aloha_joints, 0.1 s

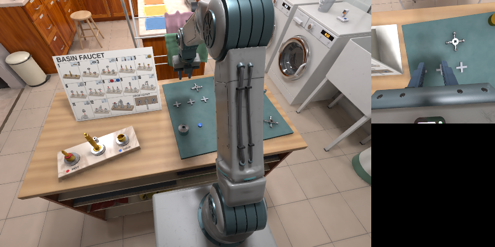R joints 2 29 5 96 -4 38 4, 651 15 158, 29 1 -96, 2 -100 0, 34. Torso joints 540. Base. Camera -4 137 682, 58 -11 -80, -19 -98 0
[0.039, 0.514, 0.086, 1.672, -0.072, 0.668, 0.065, 0.31, 0.540, 0.000, 0.000, 0.000]

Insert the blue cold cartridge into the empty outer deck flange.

[0.149, 0.544, 0.096, 1.638, -0.041, 0.646, -0.033, 0.31, 0.540, 0.000, 0.000, 0.000]
